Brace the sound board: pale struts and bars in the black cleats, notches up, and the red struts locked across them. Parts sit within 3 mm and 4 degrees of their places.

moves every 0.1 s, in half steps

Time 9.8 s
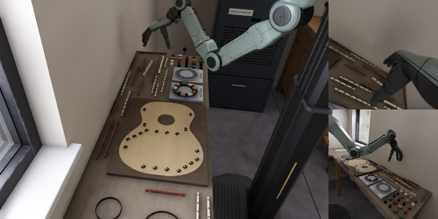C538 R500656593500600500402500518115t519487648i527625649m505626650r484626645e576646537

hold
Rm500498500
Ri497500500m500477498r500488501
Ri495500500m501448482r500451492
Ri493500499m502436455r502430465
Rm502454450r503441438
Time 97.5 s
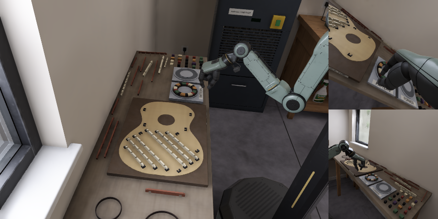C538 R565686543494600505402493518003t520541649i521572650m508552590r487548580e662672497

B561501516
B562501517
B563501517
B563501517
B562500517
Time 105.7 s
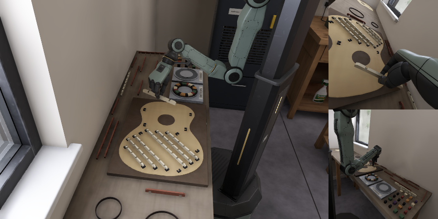C538 R507693522497600497438496422000t519546649i522569650m508554576r486552568e601672554

R518500395497466500500t502507498
R520502394497468500500
R521506396496468501500
R520510397496470501500
R517518407497476500500
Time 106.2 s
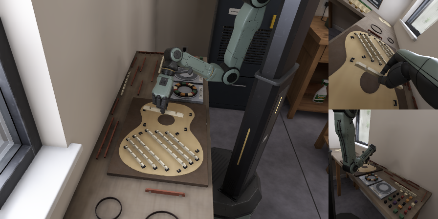C538 R512694493498600496465495406000t520546649i522569650m508554576r486552568e594672550

R515530423497480500500
R510534447497486500500
R505532476497494500500
R502524493
hold
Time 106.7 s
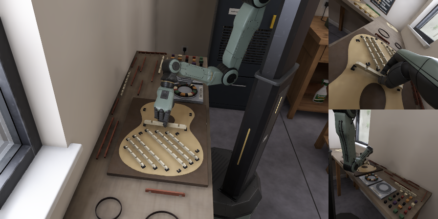C538 R514702481499600495475495403000t520546649i522569650m508554576r486552568e593671548

R500502500
hold
hold
R500500503504496499500
R498500504507492500500
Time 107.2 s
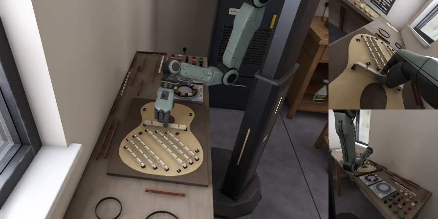C538 R514702481499600495476495403000t520546649i522569650m508554576r486552568e592671548

R500500503507494500500
hold
R499502498
R499506498
R500508497
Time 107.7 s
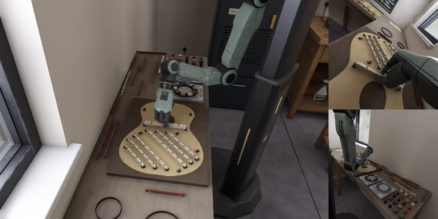C538 R514703481499600499479499402000t520546649i522569650m508554576r486552568e591671547

R500506497
R499506498
R500506500
hold
hold
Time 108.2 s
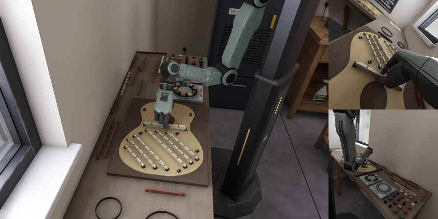C538 R514704481499600499479498402000t520545649i522569650m508554576r486552568e591671547

hold
R498500501500498500500
R498500501501498502500
R500500500501500504500
hold
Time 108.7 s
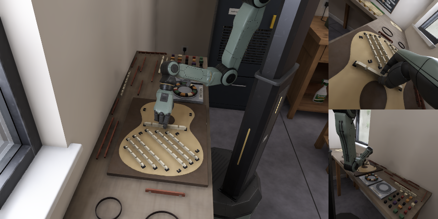C538 R514705481498600499479499402000t520545649i522569650m508554576r486552568e592671547

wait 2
Rt500503499i500497499
Rt499500500i500499500
Rt500499500i500501500
hold
Rt500499500i500501500
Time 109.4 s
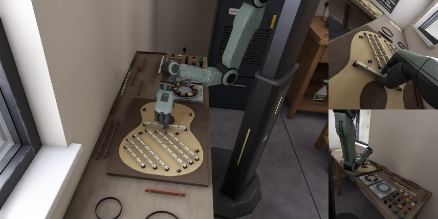C538 R514705481497600499479499402000t520544649i522570650m508554576r486552568e592671547

Rt500498500i500501500
Rt500496500i499503500
Rt500496500
Rt500496500i500502500
Rt500497500i501500500m500500502r500499502
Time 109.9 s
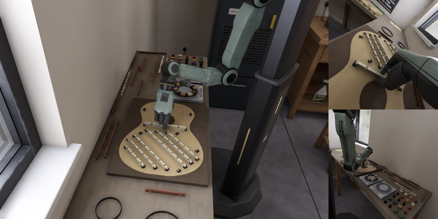C538 R514705481497600499479499402005t520540649i521573650m508554576r486552568e592671547

R500498500i500499500m500497505r500498506
R500492500i499500500m500499508r500499506
R500482500m500500505r500499507
R500474500m500500503r500499506
R500468513500502500500t499500500m500500503r500498505
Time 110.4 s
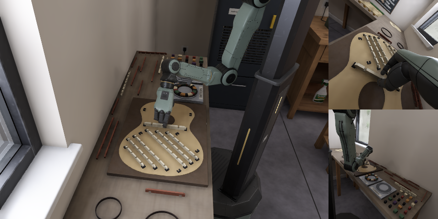C538 R514701481497600499479498402005t520538649i521573650m508552583r487550577e591671547

R501460534500508500500
R501462564500514500500m500500503
R501472590500518500500m500500503
R502486604499522498500
R502496609499526498500m499501502
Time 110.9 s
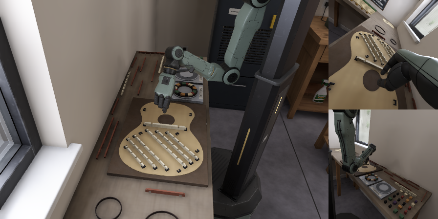C538 R514693500497600498466497406005t519538649i521573650m508552588r487548579e597672552

R502500609500528500500
R500502608500528500500
R501502610500530500500m500500501
R501502610500532500500
R501502610500532500500
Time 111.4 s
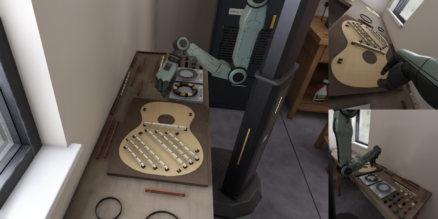C538 R515693530496600496441494420006t519538649i521573650m508553590r487548579e609673554

R501502610500534500500
R501502610500536500500
R501502610502536499500
R501502610503536500500
R500502608501536502500
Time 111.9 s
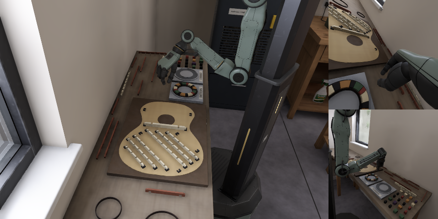C538 R515693561494600496418493444006t519538649i521573650m508552590r487548579e612672552

R501502610500536500500
R501502610500536500500
R501502610501536502500
R501502610501534502500
R501502610501534502500
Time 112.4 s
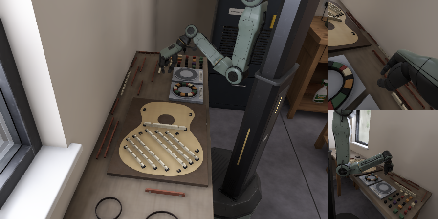C538 R516693591491600496404491474006t519538649i521573650m508552590r487548579e608673553

R501500610501534502500
R501500610501534502500
R501500610503532500500
R501502610503530500500
R501504610501530502500
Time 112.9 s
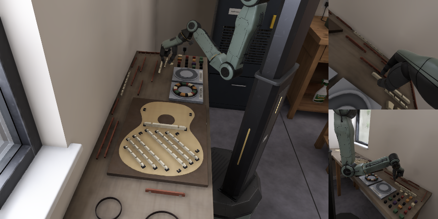C538 R516693621489599499401489504006t519538649i521573650m508552590r487548579e601672562

R501510610501528502500
R500516608501526502500
R500526598501522502500
R501536580503518500500
R501538554503512500500
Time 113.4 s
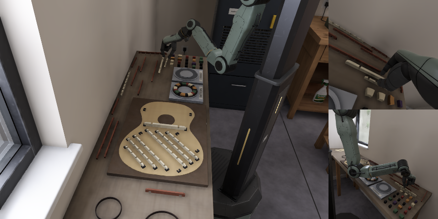C538 R517699648488599501404488526006t519538649i521573650m508552590r487548579e596670573

R499534526503506500500
R499526508
R500512500502502499500
hold
R500500500
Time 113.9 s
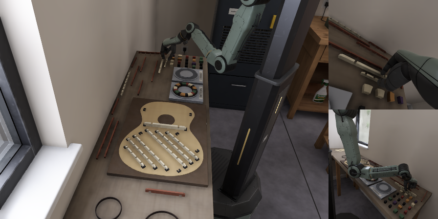C538 R517704651488599502405488529006t519538649i521573650m508552590r487548579e596670574

hold
R500508500t500504500i500497500
R501522502t500503499i500498499m500500499
R501530502t501505499i501496499m500500497r500501497
R500526500t500502500i500498500m501500500r500500501
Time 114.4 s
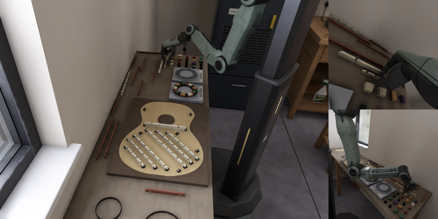C538 R517708652488599502405488529001t519542648i521570649m508553589r487548579e596670573

R500518500t500502500i500499500m500499500r500500501
R500506500i500499500m500500498r500500499
Rt500502499i500498499m500500496r500500496
hold
Ri500499500m500500497r500500497
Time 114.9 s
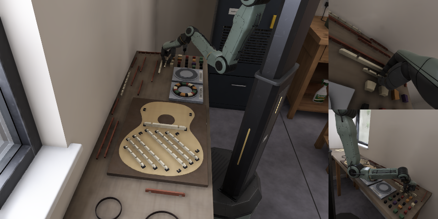C538 R517710652488599502405488529000t520544648i522568649m508552585r487548576e597670573

Rt500504499i500497499m500500496r500501497
Rt500505499i500496499r500500497
Rm500500496r500501497
Rm500500496r500501497
R500496500i501496499r500501497
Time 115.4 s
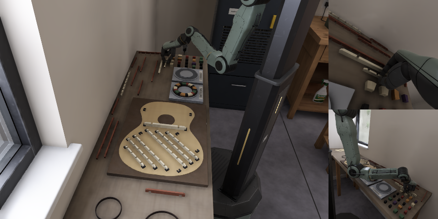C538 R517710651488599502405488529000t520546648i522567649m508553580r487550571e597670573

R500490500m500501497r500501497
R500482500t501504499
R500474500m500501498r500501498
R502464489500498500500t501505499r500501499
R504454469500494500500
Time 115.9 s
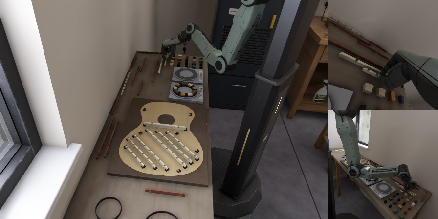C538 R517704651488599502405488528000t520546648i522567649m508554576r486551568e596670573

R505452444500492500500
R502456420500490500500
R498466406499488498500
R492478398499484498500
R486490395499484498500
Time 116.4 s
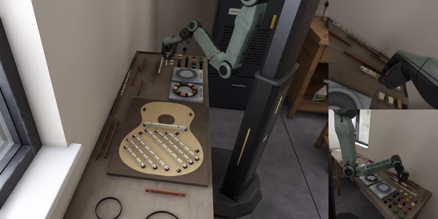C538 R517693629488599502402488518000t520546648i522567649m508554576r486551568e601672563

R481498396499482498500
R481500396497482500500
R481500396497482500500
R481500396498480501500
R482502398498480501500
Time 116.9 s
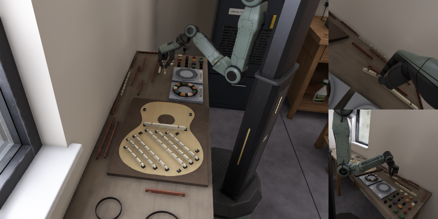C538 R512693600489599500401489501000t520546648i522567649m508554576r486551568e608673553

R484502397499480498500
R486500395499480498500
R490502394497480500500
R496502395498480501500
R501500396498480501500
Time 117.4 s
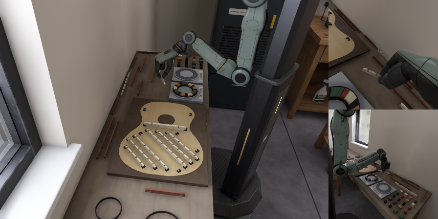C538 R509693571491600499402491482000t520546648i522567649m508554576r486551568e616672551

R506500395497480500500
R510502394499480498500
R513502395499480498500
R517500397497482500500
R521500396498482501500
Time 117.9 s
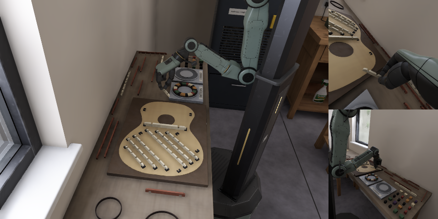C538 R512693542492600497407492465000t520546648i522567649m508554576r486551568e622671553

R525502398498482501500
R528502398497484500500
R531500399499486498500
R536500399499486498500
R537502404497488500500
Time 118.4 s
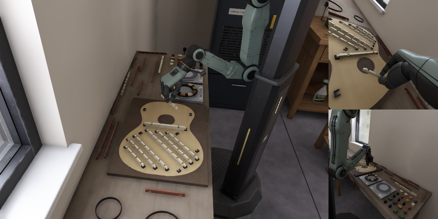C538 R520693513493600497413492452000t520546648i522567649m508554576r486551568e623671560

R535502408
R537500409497496500500
R537500409
R537502409
R536502405
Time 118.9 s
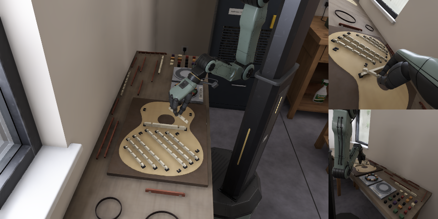C538 R530693488493600496414492449000t520546648i522567649m508554576r486551568e617672563

R537502404
R536508402
R531514406
R522524420
R512532440
